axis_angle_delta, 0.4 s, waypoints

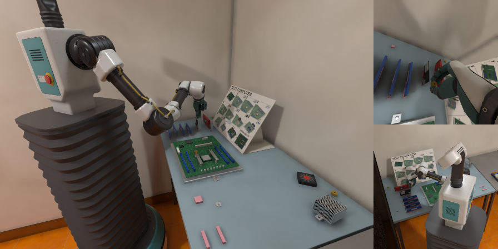R 482 -355 123, 3 1 -100, 95 31 3, 9, tips 15 35 125, 23 59 125, 6 59 125, -10 43 56, -22 42 51. Base. Camera -423 -783 510, 80 45 -41, 47 -88 -6

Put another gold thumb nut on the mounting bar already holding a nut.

position: 0.0 0.1 0.1; rotation: 0.29 -0.95 -0.14 0.1; gripper: 0.0; thumb: 0.0 1.1 -0.4; index: 0.0 -0.5 -0.2; middle: 0.0 -0.6 -0.2; ring: 0.0 0.0 0.0; little: 0.1 -0.1 0.1
base: -6.3 -1.8 -12.7
